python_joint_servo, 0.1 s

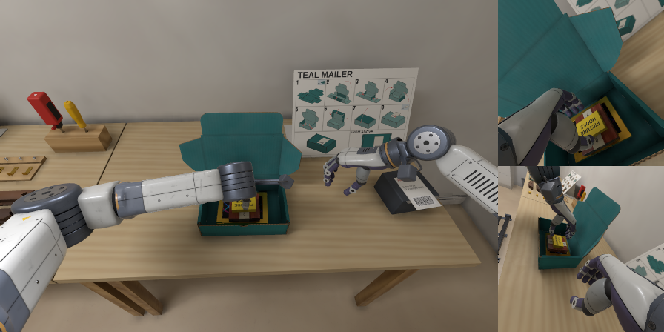R joints 39 58 -42 101 93 -61 -27, 515 -232 145, -9 17 -98, 57 81 9, 35, tips 15 22 125, 21 72 125, 4 72 126, -13 73 122, -28 75 109. L joints 59 22 -82 104 25 -86 81, 526 11 85, 0 0 -100, -100 -2 0, 53, tips 15 -12 124, 21 -80 125, 4 -81 125, -13 -81 122, -27 -84 109. Torso joints 692. Base. Head 0 48. Camera 129 0 652, 67 0 -74, 0 -100 0
right.servo_j([0.675, 1.011, -0.735, 1.758, 1.629, -1.069, -0.471])
right.gripper.move(0.035)
right.move_thumb(0.015, 0.022, 0.125)
right.move_index(0.021, 0.072, 0.125)
right.move_middle(0.004, 0.072, 0.126)
right.move_ring(-0.013, 0.073, 0.122)
right.move_little(-0.028, 0.075, 0.109)
left.servo_j([1.024, 0.390, -1.436, 1.822, 0.429, -1.501, 1.415])
left.gripper.move(0.053)
left.move_thumb(0.015, -0.012, 0.124)
left.move_index(0.021, -0.080, 0.125)
left.move_middle(0.004, -0.081, 0.125)
left.move_ring(-0.013, -0.081, 0.122)
left.move_little(-0.027, -0.084, 0.109)
torso.move(0.692)
base.move(0.000, 0.000, 0.000)
head.move(0.002, 0.838)

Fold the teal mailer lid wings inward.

right.move_thumb(0.015, 0.021, 0.125)
left.servo_j([1.026, 0.391, -1.434, 1.826, 0.432, -1.507, 1.413])
left.gripper.move(0.054)
left.move_index(0.021, -0.081, 0.125)
left.move_ring(-0.012, -0.082, 0.122)
left.move_little(-0.027, -0.083, 0.109)
